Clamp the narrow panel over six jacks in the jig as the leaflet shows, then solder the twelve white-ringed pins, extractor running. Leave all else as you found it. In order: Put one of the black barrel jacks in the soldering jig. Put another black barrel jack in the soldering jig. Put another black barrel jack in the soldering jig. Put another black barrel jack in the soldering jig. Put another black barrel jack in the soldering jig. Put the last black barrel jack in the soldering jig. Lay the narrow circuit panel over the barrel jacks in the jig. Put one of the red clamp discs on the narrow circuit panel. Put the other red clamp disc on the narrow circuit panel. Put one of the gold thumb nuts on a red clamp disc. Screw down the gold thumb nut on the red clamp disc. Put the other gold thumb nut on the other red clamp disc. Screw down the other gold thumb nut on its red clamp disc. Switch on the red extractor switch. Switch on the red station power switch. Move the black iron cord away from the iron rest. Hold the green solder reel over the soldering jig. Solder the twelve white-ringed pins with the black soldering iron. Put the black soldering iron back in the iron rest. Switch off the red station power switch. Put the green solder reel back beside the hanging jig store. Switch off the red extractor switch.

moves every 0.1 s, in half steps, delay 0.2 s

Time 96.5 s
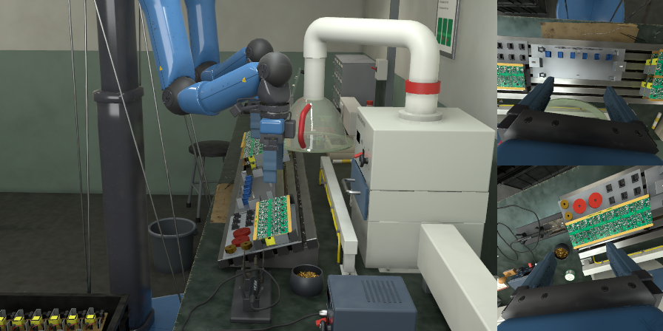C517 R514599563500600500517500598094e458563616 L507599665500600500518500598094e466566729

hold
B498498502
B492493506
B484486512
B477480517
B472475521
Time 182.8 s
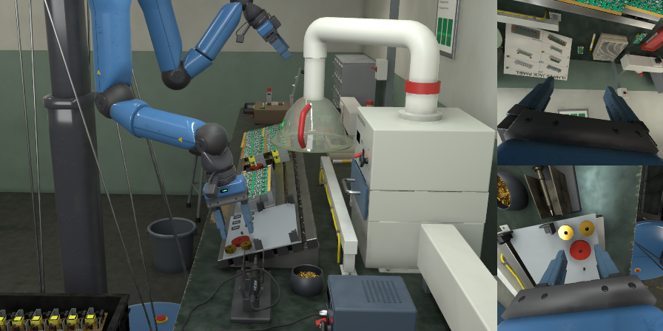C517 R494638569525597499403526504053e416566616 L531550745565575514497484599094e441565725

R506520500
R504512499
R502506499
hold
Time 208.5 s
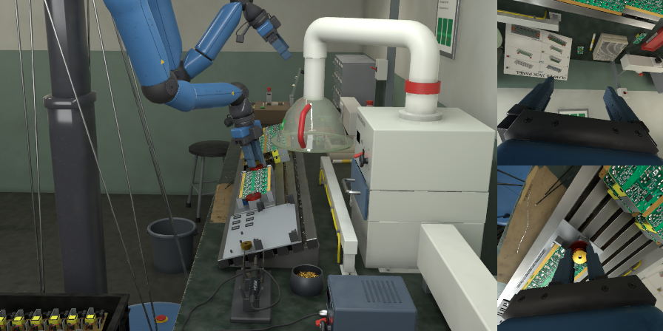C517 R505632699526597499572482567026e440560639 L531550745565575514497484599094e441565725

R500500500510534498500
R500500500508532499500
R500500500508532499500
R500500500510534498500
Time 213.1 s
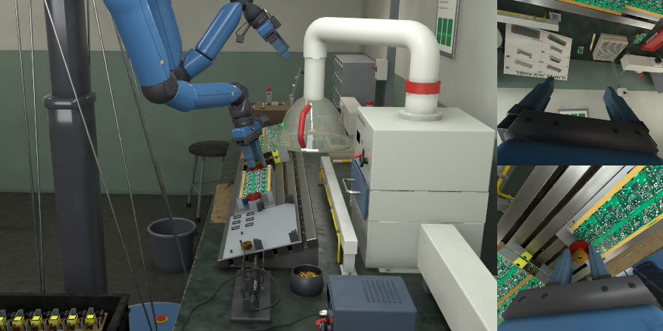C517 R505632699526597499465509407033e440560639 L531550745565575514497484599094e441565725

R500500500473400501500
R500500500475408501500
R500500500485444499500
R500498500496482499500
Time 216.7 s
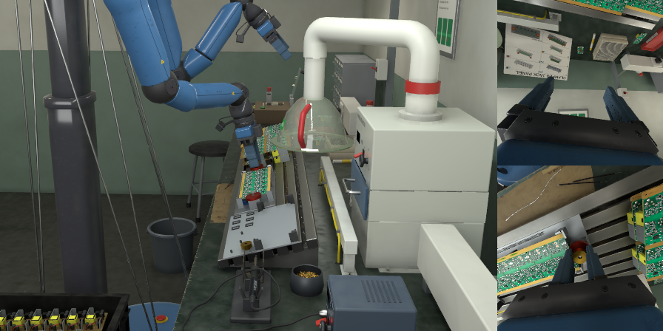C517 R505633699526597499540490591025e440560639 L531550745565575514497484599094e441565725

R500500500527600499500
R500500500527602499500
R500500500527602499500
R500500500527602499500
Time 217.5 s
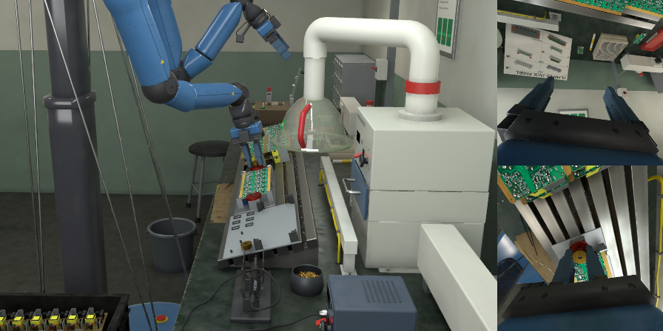C517 R505633699526597499592475470025e440560639 L531550745565575514497484599094e441565725

R500500500500500500510
R500500500500500500508
hold
hold
hold
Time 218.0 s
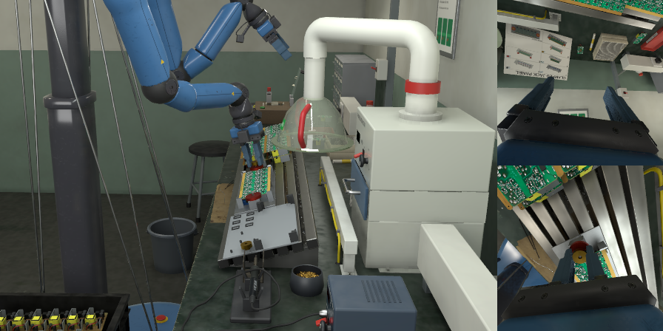C517 R505633699526597499592475470035e440560639 L531550745565575514497484599094e441565725

R500500500494474500500
R500500500481432500500
R500500500475406501500
R498500501473400501500
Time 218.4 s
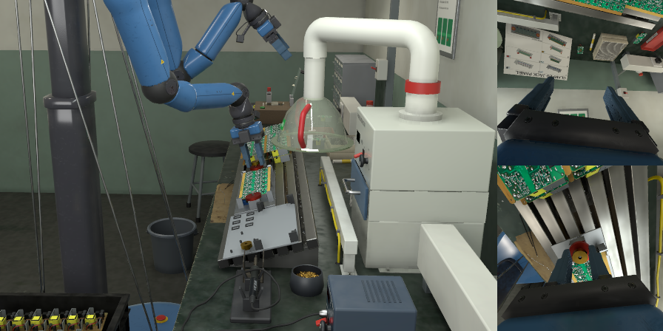C517 R505633699526597499596474494033e440560639 L531550745565575514497484599094e441565725

R500500500473400501500
R500500500473398501500
R500498500473398501500
R500498500473398501500
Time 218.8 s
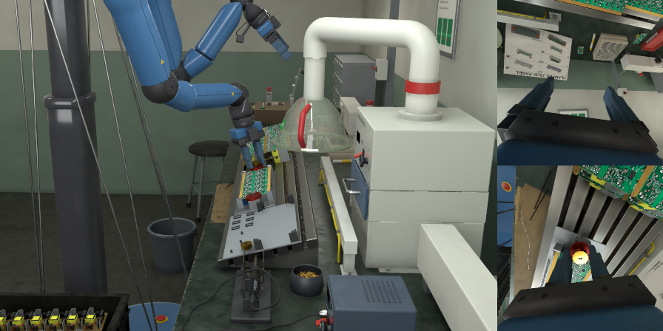C517 R505633699526597499572481567033e440560639 L531550745565575514497484599094e441565725

R500500500473400501500
R500500500473400501500
R500500500473398501500
R500498500473398501500
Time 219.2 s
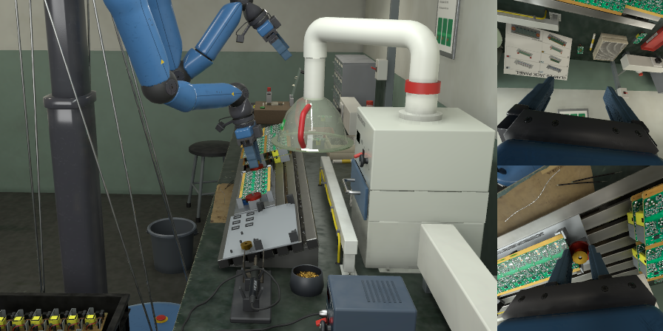C517 R505633699526597499504500600033e440560639 L531550745565575514497484599094e441565725

R500500500473400501500
R500500500471398502500
R500500500473398501500
R498498501473398501500
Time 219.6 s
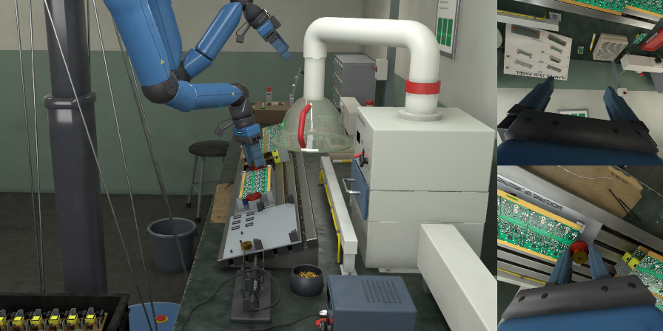C517 R505633699526597499427520565033e441560639 L531550745565575514497484599094e441565725

R499500498472398499500
R500500500472400499500
R500500500473400501500
R500498500473398501500
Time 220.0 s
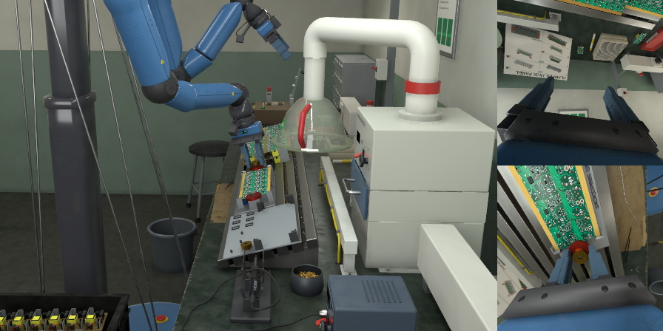C517 R505633699526596499404526501033e440560639 L531550745565575514497484599094e441565725

R499498498473398501500
R500500500473398501500
R500500500473400501500
R500500500473400501500
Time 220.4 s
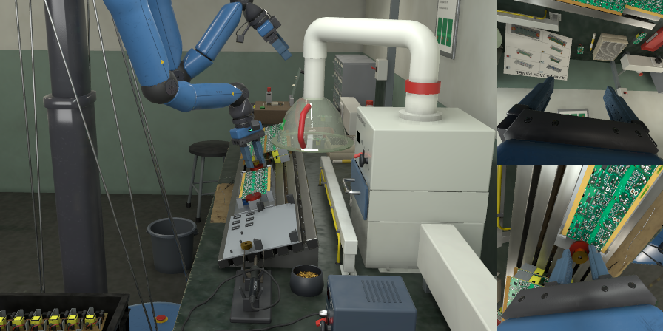C517 R505633699526597499432518429033e440560639 L531550745565575514497484599094e441565725

R500500500473398501500
R500498500473398501500
R500498500472400499500
R500500500472400499500
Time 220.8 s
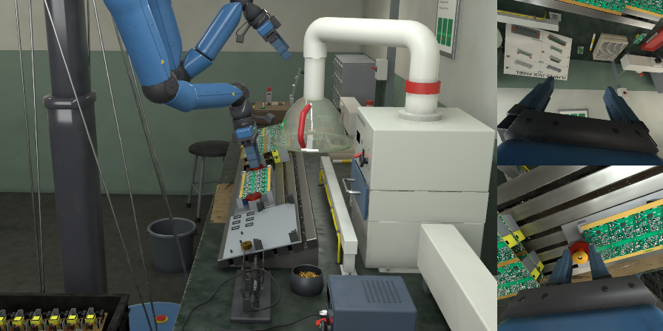C517 R505633699526597499512496401033e440560639 L531550745565575514497484599094e441565725

R498500501479426501500
R498500501492466501500
hold
hold
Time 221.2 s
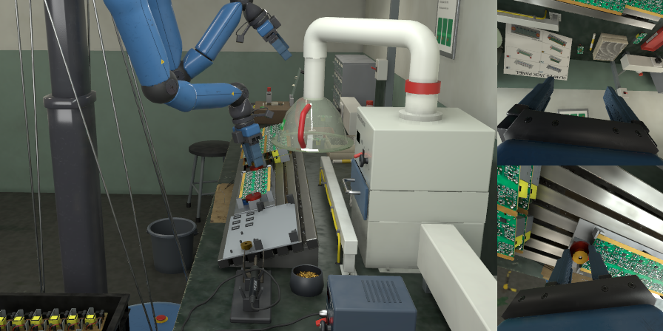C517 R505633699526597499552485416033e440560639 L531550745565575514497484599094e441565725

R502498499500500500467
hold
hold
hold
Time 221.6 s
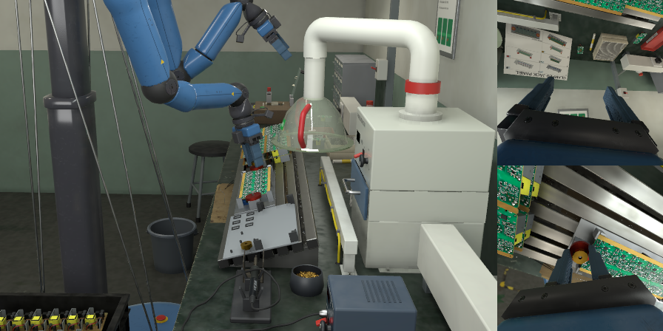C517 R505633699526597499553485416033e440560639 L531550745565575514497484599094e441565725

hold
hold
R498500501500502500500
R498500501506528500500
R498500501519568500500
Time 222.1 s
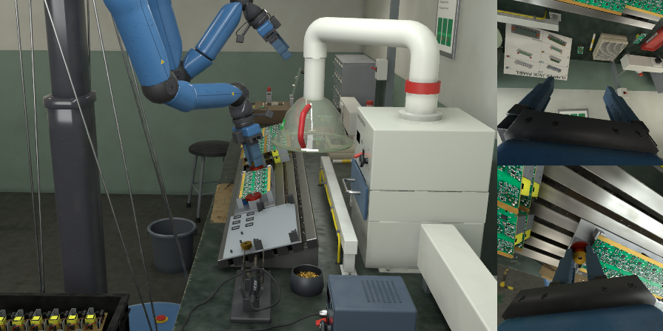C517 R505633699526597499552485416024e440560639 L531550745565575514497484599094e441565725

R500500500525594499500
R500500500527600499500
R498500501527600499500
R498500501527602499500
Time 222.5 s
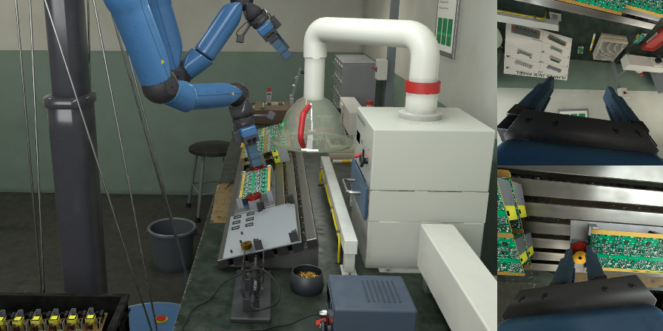C517 R505633699526597499502498400024e440560639 L531550745565575514497484599094e441565725

R498500501527602499500
R498500501527602499500
R498500501527602499500
R500500500527600499500
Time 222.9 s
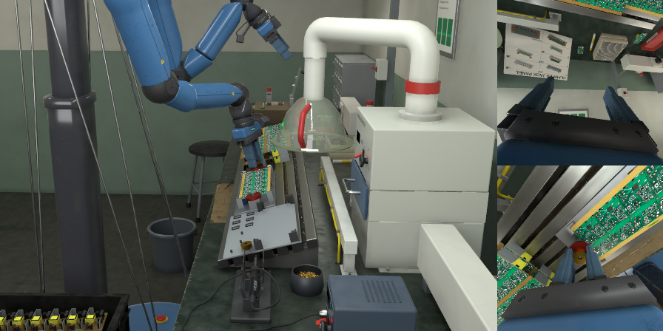C517 R505633699526597499432517429024e440560639 L531550745565575514497484599094e441565725

R500500500527600499500
R500500500529602498500
R500500500529602498500
R500500500527602499500
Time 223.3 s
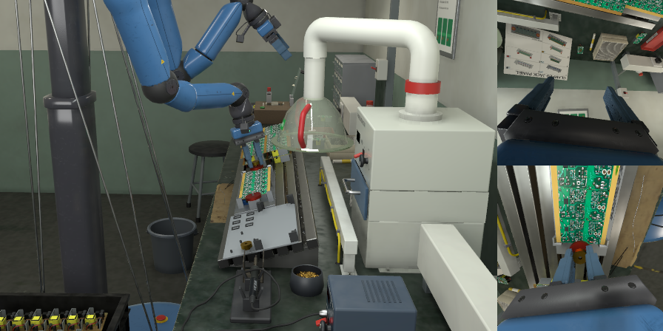C517 R505633699526597499403526500024e440560639 L531550745565575514497484599094e441565725

R500500500527602499500
R500500500527600499500
R500500500527600499500
R500500500527602499500
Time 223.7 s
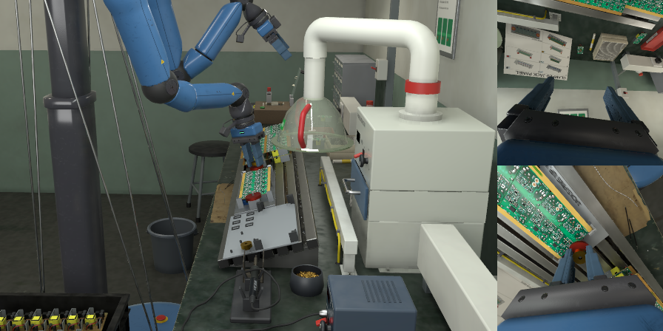C517 R505633699526597499433519572024e440560639 L531550745565575514497484599094e441565725

R500500500527602499500
R500500500527600499500
R500500500527602499500
R500500500527602499500
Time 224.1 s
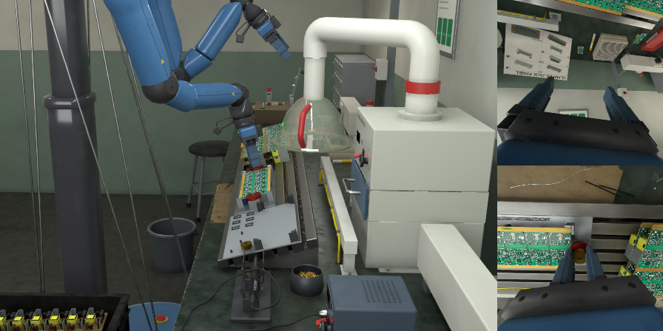C517 R505633699526597499503500600024e441560639 L531550745565575514497484599094e441565725

R500500500527602499500
R500500500526602497500
R500500500526602497500
R500500500527600499500
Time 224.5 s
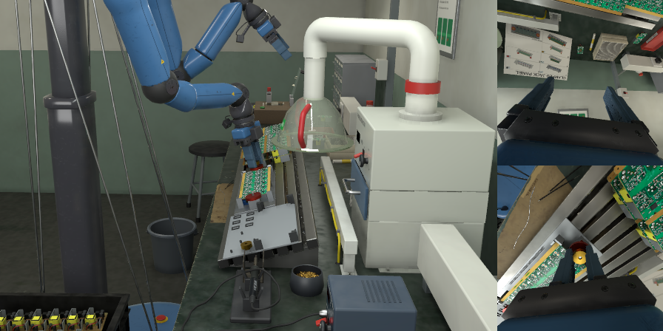C517 R505633699526597499572482567024e440560639 L531550745565575514497484599094e441565725

R500500500527600499500
R500500500527600499500
R500500500521576499500
R500500500510534498500
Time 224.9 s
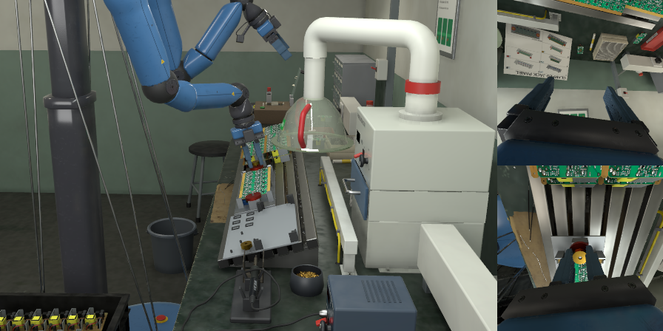C517 R505633699526597499596474495024e441560639 L531550745565575514497484599094e441565725

hold
hold
R500500500500500500510
R500500500500500500509
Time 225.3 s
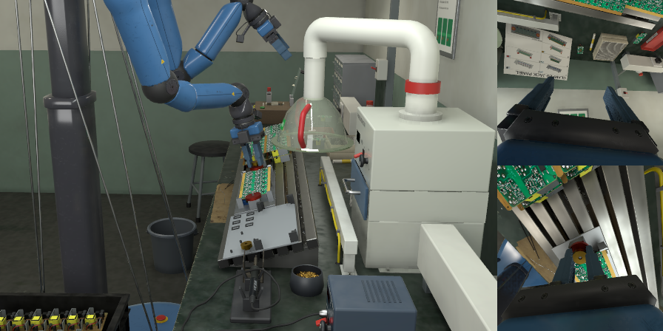C517 R505633699526597499592475469024e441560639 L531550745565575514497484599094e441565725

hold
hold
R500500500497490499500
R499500498487452500500
R500500500477416502500
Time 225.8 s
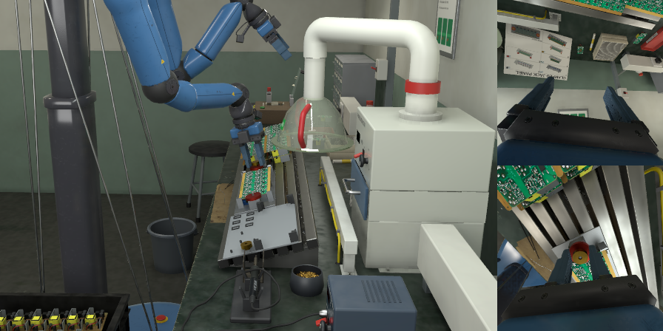C517 R505633699526597499593475472033e441560639 L531550745565575514497484599094e441565725

R500500500473402501500
R500498500473398501500
R500500500473398501500
R500500500473398501500
